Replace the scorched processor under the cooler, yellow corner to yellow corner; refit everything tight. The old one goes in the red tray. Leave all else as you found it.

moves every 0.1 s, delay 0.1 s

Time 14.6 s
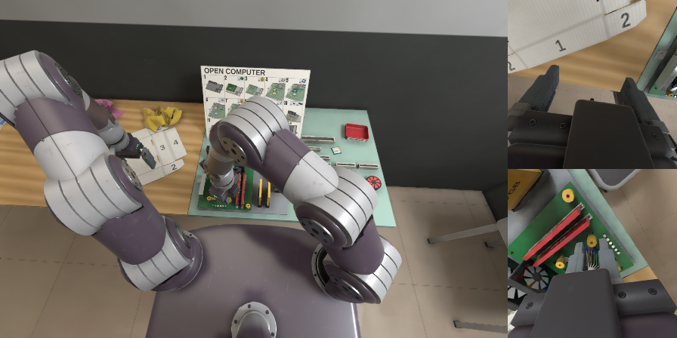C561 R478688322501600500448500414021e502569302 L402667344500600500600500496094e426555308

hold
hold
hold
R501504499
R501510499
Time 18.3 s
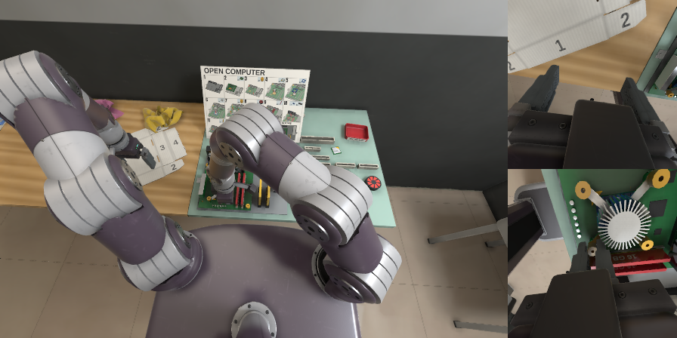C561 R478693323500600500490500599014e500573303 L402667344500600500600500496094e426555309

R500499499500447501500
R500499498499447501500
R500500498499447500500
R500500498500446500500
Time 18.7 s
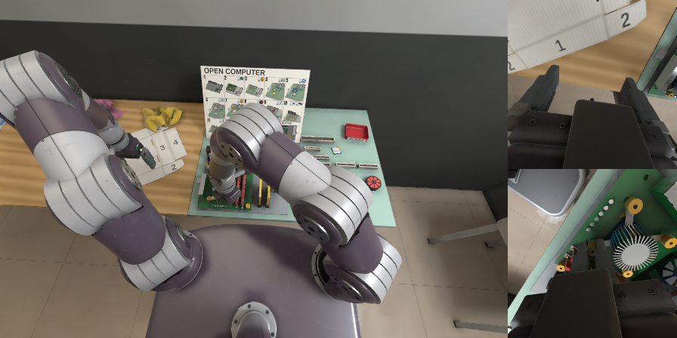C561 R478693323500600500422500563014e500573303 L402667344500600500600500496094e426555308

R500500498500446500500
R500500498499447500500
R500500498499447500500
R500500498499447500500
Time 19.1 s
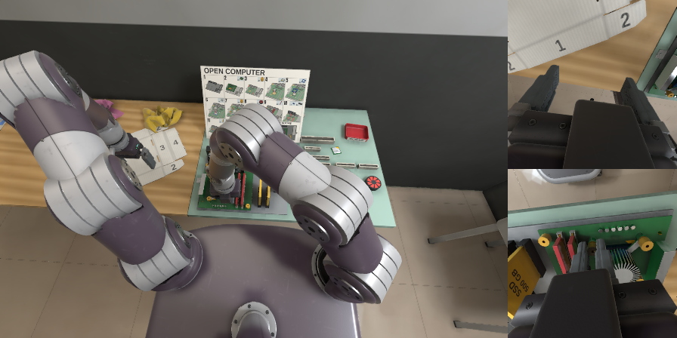C561 R478693323500600500401500489014e500573303 L402667344500600500600500496094e426555308

R500500498499450500500
R500500498499468501500
hold
hold
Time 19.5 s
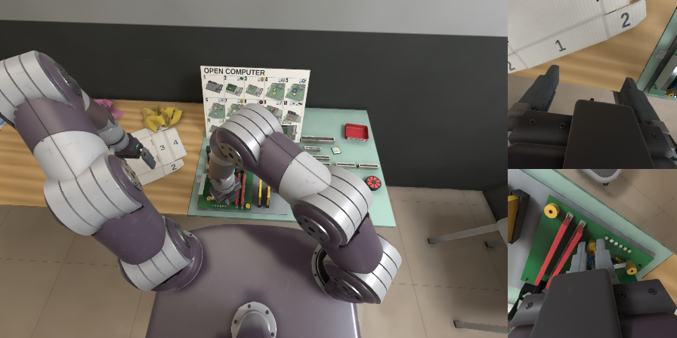C561 R478693323500600500423500436014e500573303 L402667344500600500600500496094e426555308

R500500498500500500500
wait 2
R500500498500505500510
R500500498500513500507
R501499499500531500500
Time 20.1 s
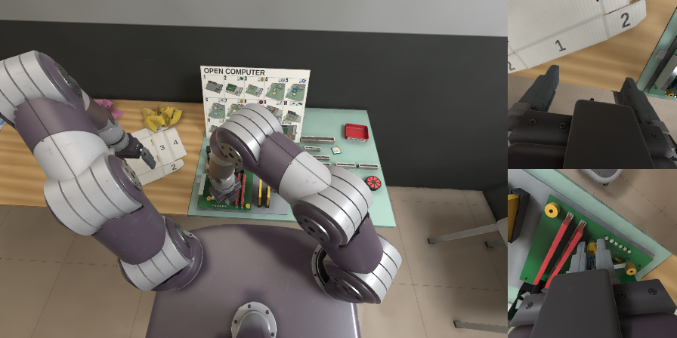C561 R478693323500600500422500437024e500573303 L402667344500600500600500496094e426555308

R502499499500547500500
R502499499500555500500
R501499499501557500500
R500499499501557500500
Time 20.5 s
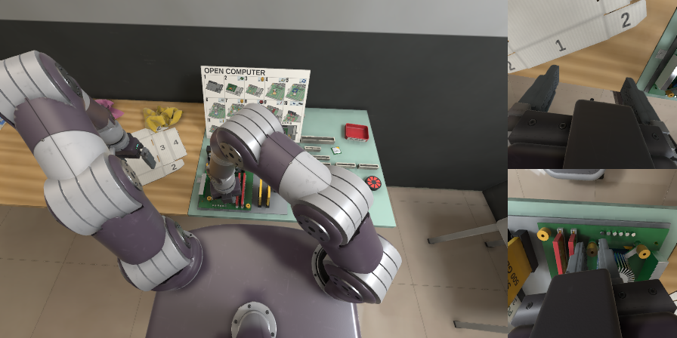C561 R478693323500600500400500503021e501573303 L402667344500600500600500496094e426555309

R501500499500556500500
R501499499500556500500e497499503 Le499502500
R501499499500556500500
R501500499500556500500
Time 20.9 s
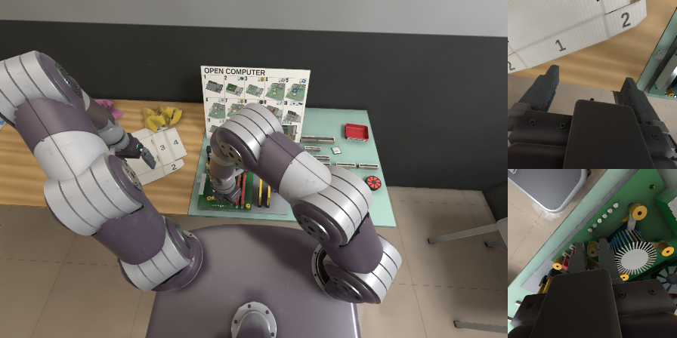C561 R478694323500600500436500576021e500573304 L402667344500600500600500496094e426555308

R501500499500557500500
R501499499500557499500
R501499499500556499500
R501499499501556500500
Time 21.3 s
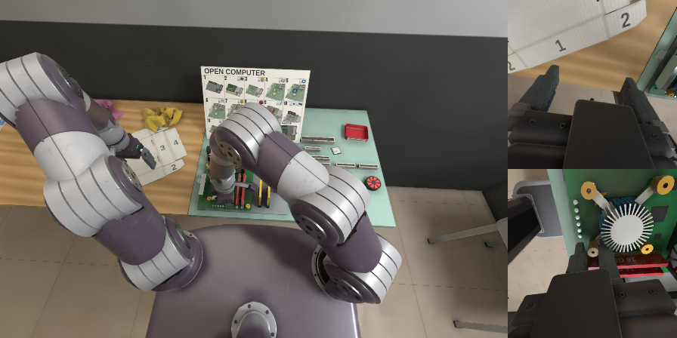C561 R478694323500600500514500599021e500573304 L402668344500600500600500496094e426555308

R501499499501557500500
R500499499500557500500
R500499499500556500500
R501499499500556500500
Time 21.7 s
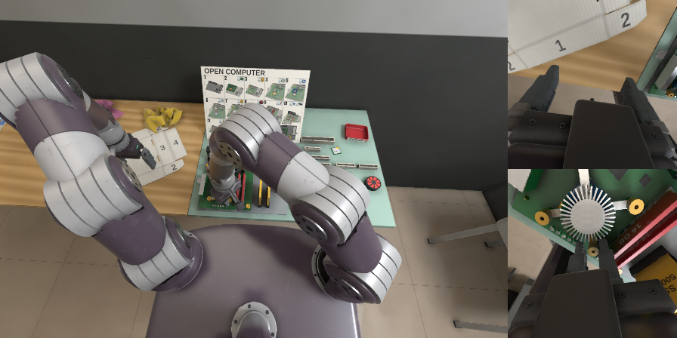C561 R478694323500600500577500564021e500573304 L402668344500600500600500496094e426555308

R501499499501556500500
R501499499501557500500
R501499499500556500500
R501499499500556500500
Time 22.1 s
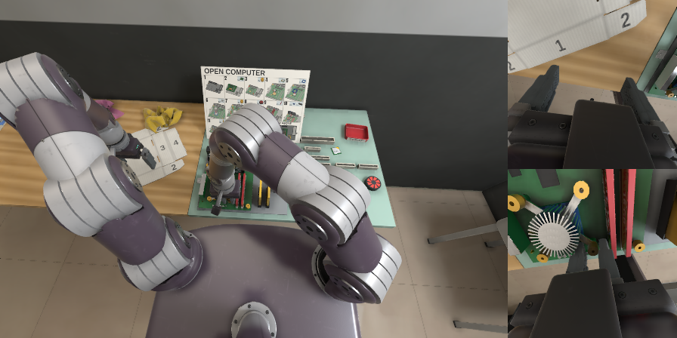C561 R478694323500600500599500486021e500573303 L402668344500600500600500496094e426555308

R501500499501557500500
R501500499501557500500
R501499499500556500500
R501499499500556500500
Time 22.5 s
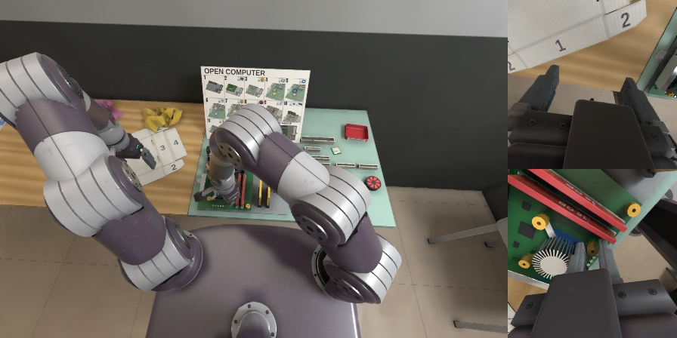C561 R478694323500600500556500417021e500573303 L402668344500600500600500496094e426555308

R501499499501556500500
R501499499501556500500
R501499499500552500479
R501499499500529500500
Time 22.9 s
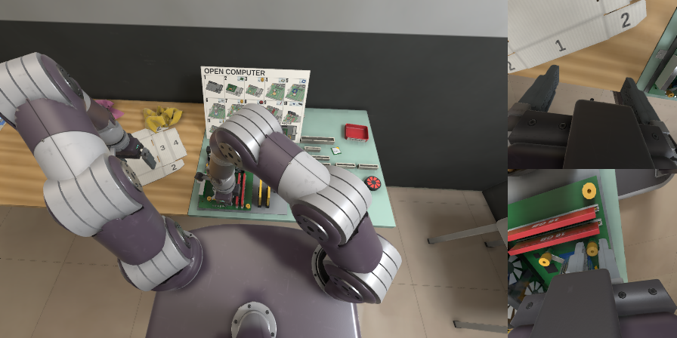C561 R478694323500600500467500406021e500573304 L402668344500600500600500496094e426555308

R501500498500501500500
R501499498500472500500
R501499498500453500500
R501500498500445500500
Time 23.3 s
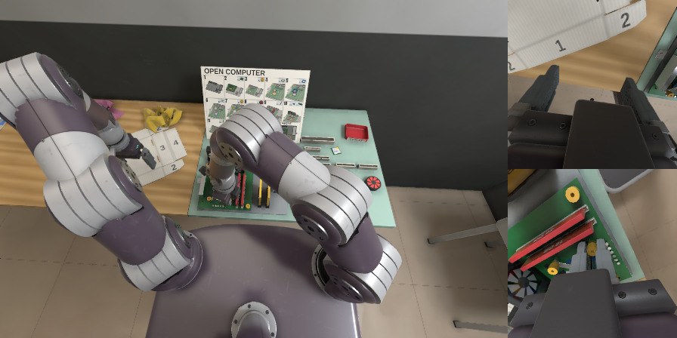C561 R478694323500600500477500403015e500573303 L402668344500600500600500496094e426555308

R501500499500443500500
R501500499500442500500
R501500499499443500500
R501500499499444500500
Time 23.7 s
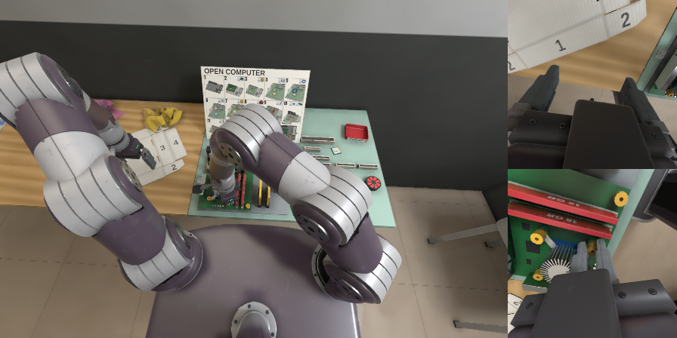C561 R478694323500600500548500412015e500573303 L402668344500600500600500496094e426555309

R501500499499444500500
R500500499499443500500
R500500499499443500500
R500500499500444500500
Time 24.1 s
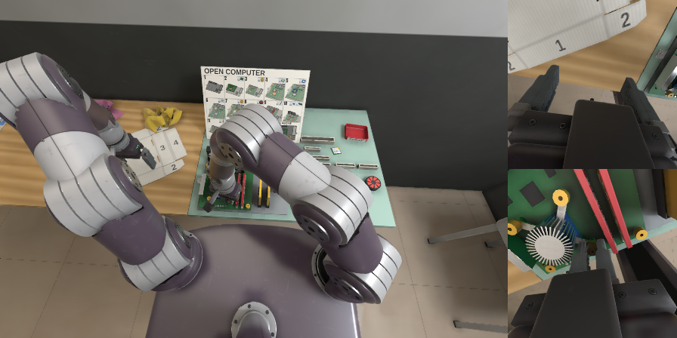C561 R478694323500600500599500488015e500573303 L402668344500600500600500496094e426555309

R500500499500444500500
R500500499499443500500
R500500499499443500500
R500500499500444501500
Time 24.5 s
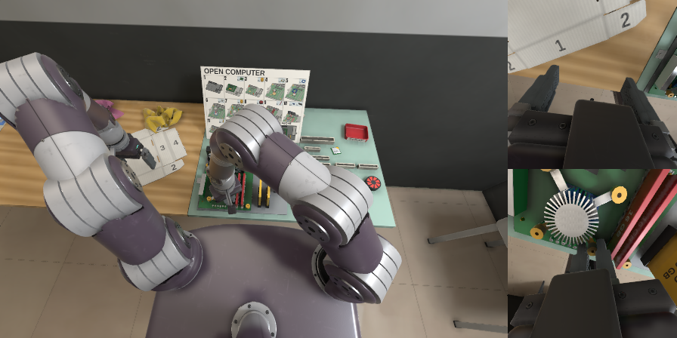C561 R478694323500600500575500566015e500573303 L402668344500600500600500496094e426555308

R500500499500444501500
R500500499500444500500
R500500499499443500500
R500500499499443500500
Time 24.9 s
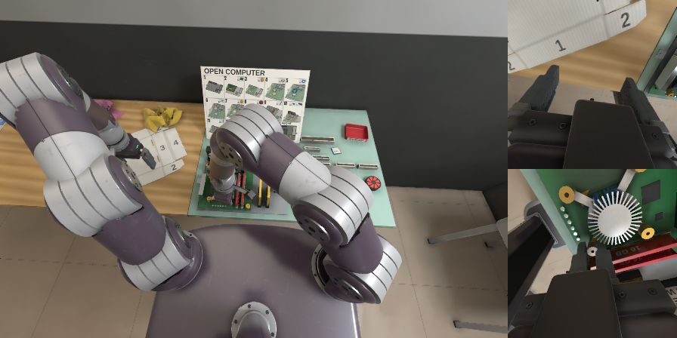C561 R478694323500600500502500600015e500573303 L402668344500600500600500496094e426555308

R500500499500444501500
R500500498500444501500
R500500498499443500500
R500500498499443500500
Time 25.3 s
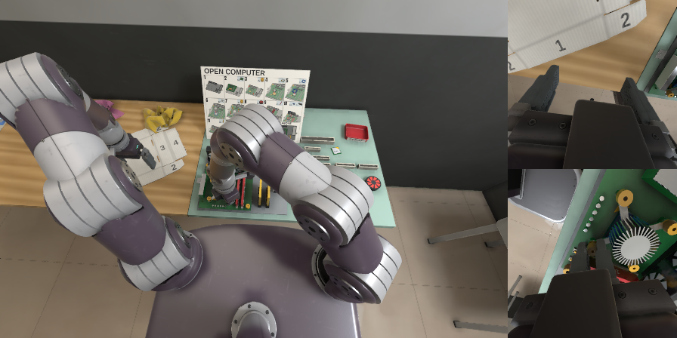C561 R478694323500600500427500569015e500573303 L402668344500600500600500496094e426555308

R500500498499443500500
R500500498499444501500
R500500498499444501500
R500500498500443500500
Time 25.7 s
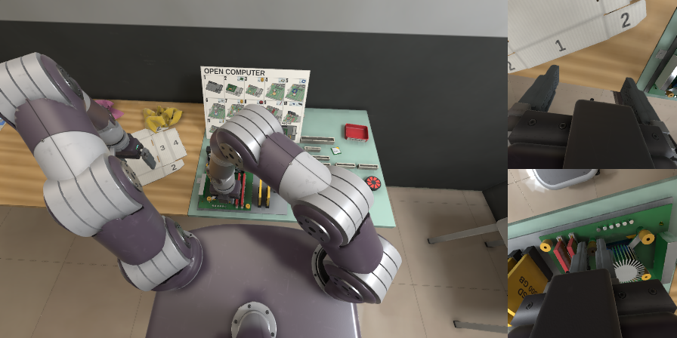C561 R478694323500600500400500502015e500573303 L402668344500600500600500496094e426555308

R500500498500447500500
R500500498500467500500
R500500498499488500500
hold
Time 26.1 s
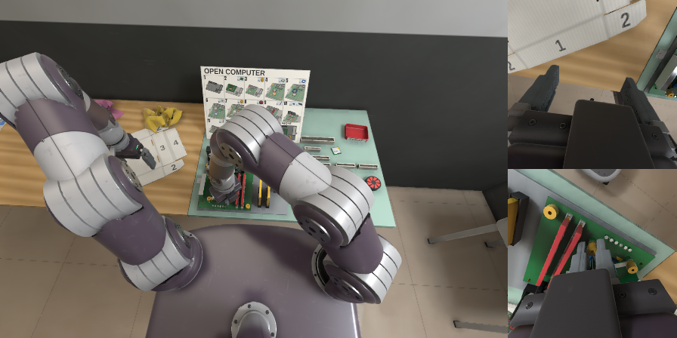C561 R478694323500600501423501436015e500573303 L402668344500600500600500496094e426555308

hold
R500500498500505501510
R500500498500513501506
R500500498500530500500
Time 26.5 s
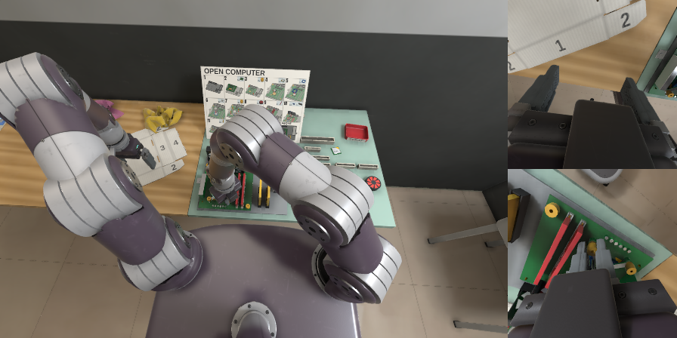C561 R478694323500600500422500437017e500573303 L402668344500600500600500496094e426555308

R501499499500547500500
R501499500500555500500
R501499500501557500500
R501499499501557500500
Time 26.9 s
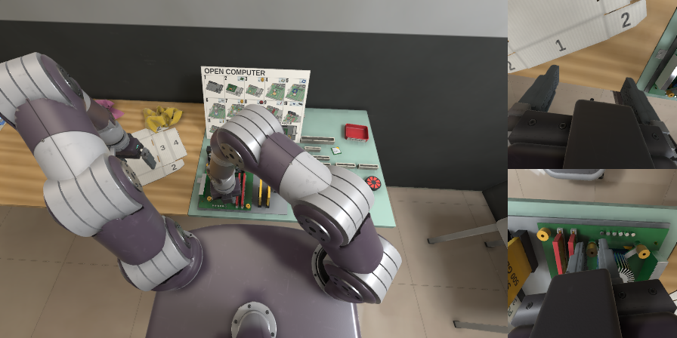C561 R478694323500600500400500493021e501573303 L402668344500600500600500496094e426555308

R501499499500557500500
R501499499500556500500
R501500499500556500500
R501500499500556500500
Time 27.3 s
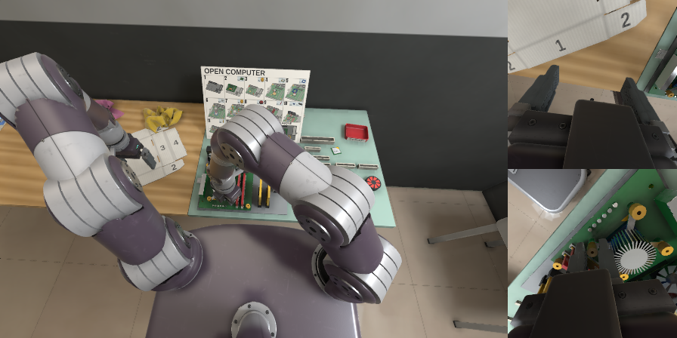C561 R478694323500600500428500569021e501573303 L402668344500600500600500496094e426555308

R501499499500557500500
R501499499500557499500
R501499499500556499500
R501499499500556500500
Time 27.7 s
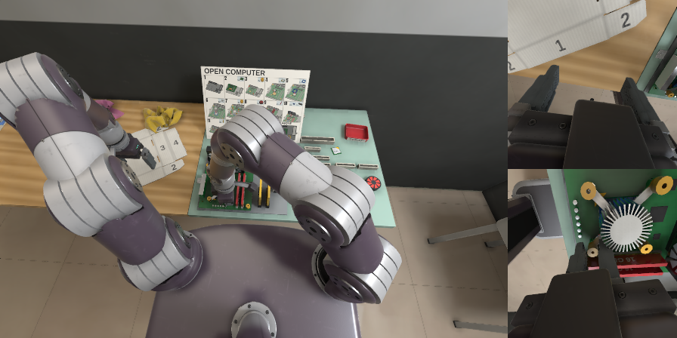C561 R478694323500600500514500599021e501574303 L402668344500600500600500496094e426555308

R501499499501556500500
R501500499501557500500
R500500499500557500500
R501499499500556500500
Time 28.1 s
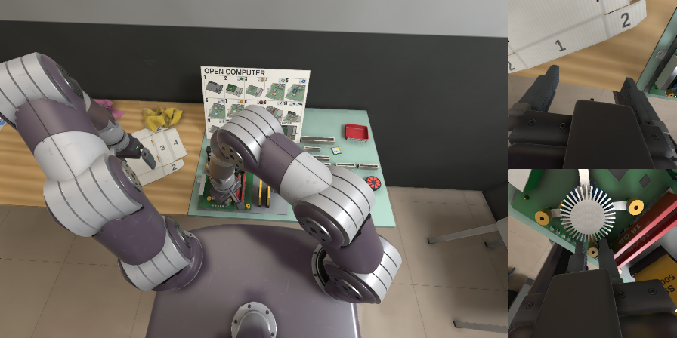C561 R478694323500600500576500564021e501574303 L402668344500600500600500496094e426555308

R501499499501556500500
R501499499501557500500
R501499499500557500500
R501499499500556500500
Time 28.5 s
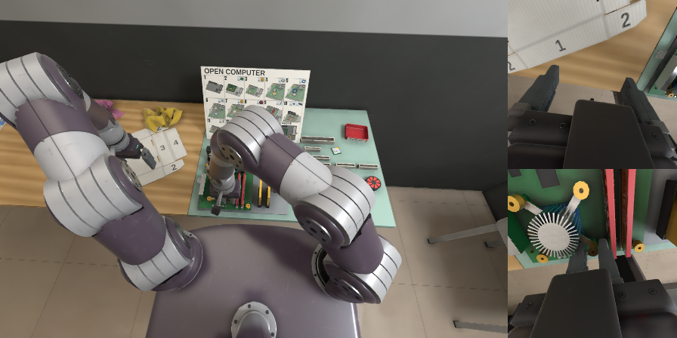C561 R478694323500600500599500486021e501574303 L402668344500600500600500496094e426555308

R500499499501556500500
R500499499501556500500
R501499499501556500500
R501499499500557500500
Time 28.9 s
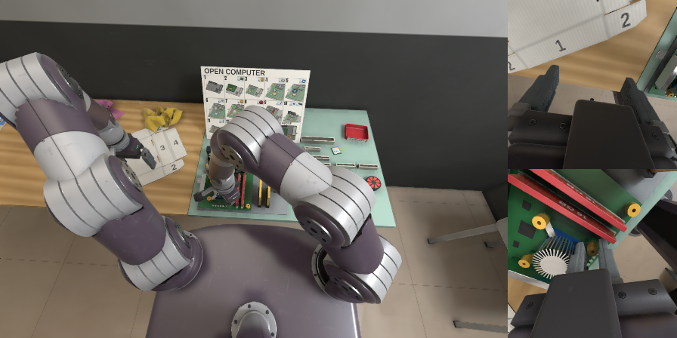C561 R478694323500600500547500412021e501574303 L402668344500600500600500496094e426555308

R501499499500557500500
R501500499501556500500
R501500499501552500479
hold
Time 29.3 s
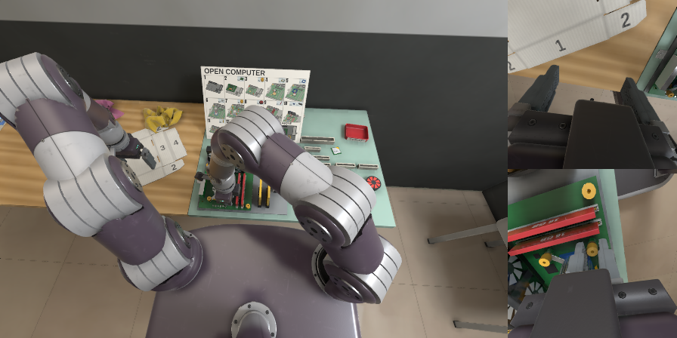C561 R478694323500600500467500406021e501574303 L402668344500600500600500496094e426555308

R501499499500500500500
R501499498500472500500
R501499498500453500500
R501499498500445500500
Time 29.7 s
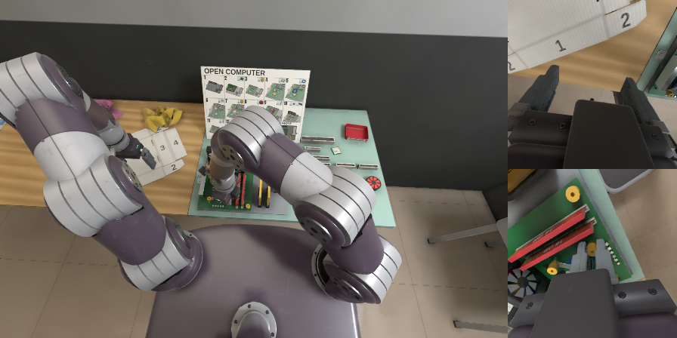C561 R478694323500600500477500403014e501574303 L402668344500600500600500496094e426555308

R501499499500443500500
R501499499499443500500
R501499499499444500500
R501499499499444500500
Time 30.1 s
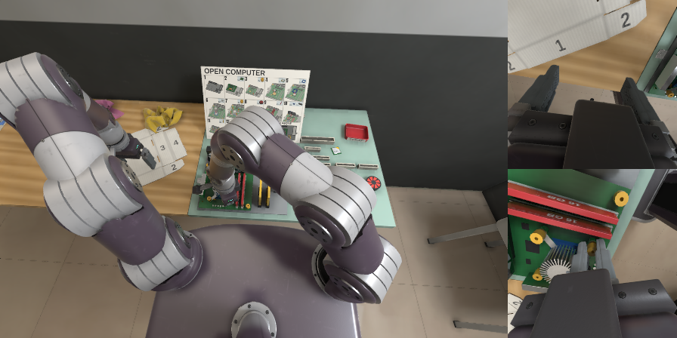C561 R478694323500600500557500418014e501574303 L402668344500600500600500496094e426555309

R501499499500443500500
R501499499500443500500
R500499499499444500500
R500499499499444500500
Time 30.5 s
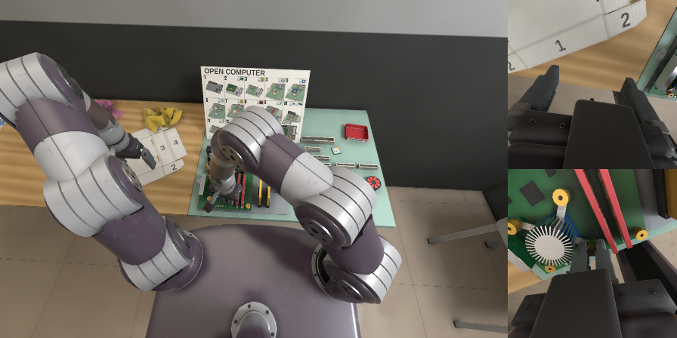C561 R478694323500600501597500478014e501574303 L402668344500600500600500496094e426555308

R500499500500444500500
R500499500500443501500
R500499499500443501500
R500499499500444500500
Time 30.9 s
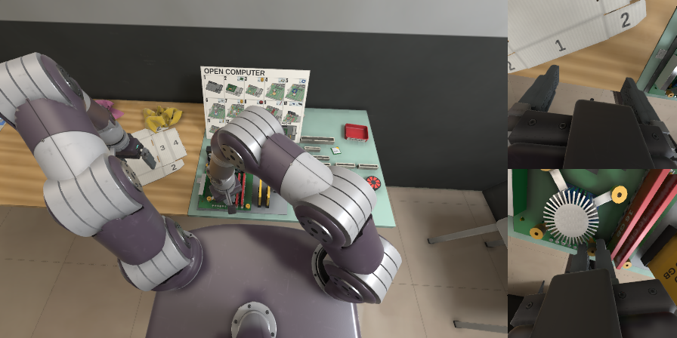C561 R478694323500600500575500566014e501574303 L402668344500600500600500496094e426555309

R499499499500444500500
R499499499500443500500
R499499499499443501500
R499499499499444501500
